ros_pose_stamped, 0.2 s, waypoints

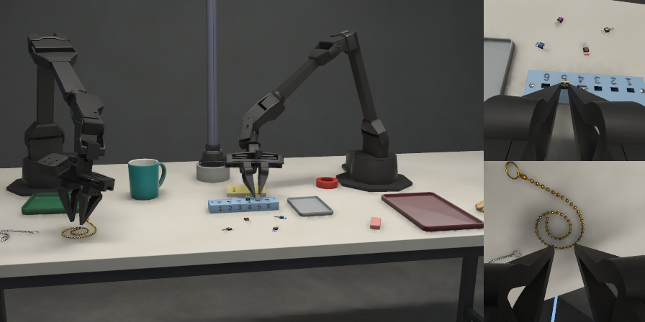R 457 -295 821, 12 -18 -98, 51 86 -9, 25. L 274 110 816, 63 3 -78, 10 -99 4, 9. Camera 1613 4 1227, -97 5 -24, 5 100 0
right_pose: {position: {x: 0.4570, y: -0.2947, z: 0.8213}, orientation: {x: 0.258, y: 0.960, z: -0.071, w: 0.082}}
right_gripper: {position: 0.0251}
left_pose: {position: {x: 0.2745, y: 0.1096, z: 0.8162}, orientation: {x: 0.941, y: 0.054, z: 0.334, w: 0.005}}
left_gripper: {position: 0.0090}

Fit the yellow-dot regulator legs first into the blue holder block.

right_pose: {position: {x: 0.4576, y: -0.2940, z: 0.8207}, orientation: {x: 0.259, y: 0.960, z: -0.072, w: 0.081}}
right_gripper: {position: 0.0242}
left_pose: {position: {x: 0.2740, y: 0.1107, z: 0.8149}, orientation: {x: 0.943, y: 0.055, z: 0.328, w: 0.006}}
left_gripper: {position: 0.0040}
